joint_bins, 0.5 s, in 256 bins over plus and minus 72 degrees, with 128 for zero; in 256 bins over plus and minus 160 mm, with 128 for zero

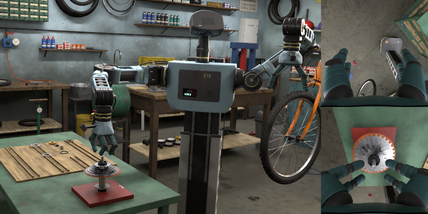R joints 93 44 -102 73 -85 80 -19, 567 -291 161, 0 0 -100, -68 -73 0, 38, tips 19 -26 110, 19 28 113, -19 28 113, -19 -28 113. L joints 12 128 10 107 133 -99 110, 353 369 444, 0 0 -100, 0 -100 0, 112, tips 19 66 131, 19 -66 131, -19 -66 131, -19 66 131. Torso joints 719. Base. Camera 1851 228 595, -96 -23 -17, -24 97 4

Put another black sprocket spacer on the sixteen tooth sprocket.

134 152 128 154 126 133 139 73 128 131 127 128 126 128 128 126 127 128 130 127 128 128 128 128 128 128 128 255 128 128 128 128 128 128 128 128 128 128 128 128 128 128 128 128
